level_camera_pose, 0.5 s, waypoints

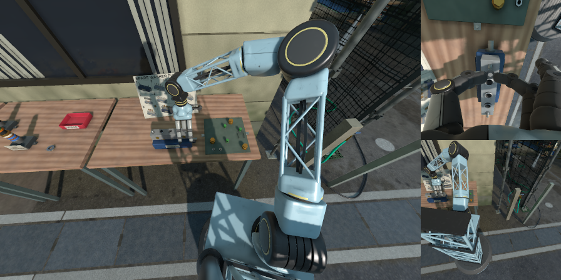R -144 639 547, 0 100 -1, 6 -1 -100, 11, tips 0 -19 158, 30 100 174, 0 15 160, -30 105 172. Base. Camera 1626, 0 82 57, 100 0 0
R464660387500600499506499400011t500500500i500500500m500500500r500500500 B500500500

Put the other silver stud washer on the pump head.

R464663387504600502506502400000t500503499m500496498
